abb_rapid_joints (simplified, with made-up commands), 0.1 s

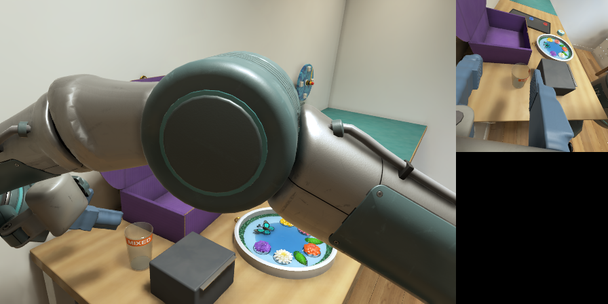R joints -28 57 58 -48 102 -51, 651 123 971, -7 -86 -51, -100 8 1, 80. Torso joints 110. Base. Camera 204 350 1292, 60 -71 -37, -75 -66 5
MoveAbsJ [-27.8,57.1,58.1,-47.8,101.7,-51.4], v10, fine, tool0;
g_MoveTo 80.2;
Set_torso [109.9];
Set_base [0.0,0.0,0.0];

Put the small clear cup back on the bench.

Stop;
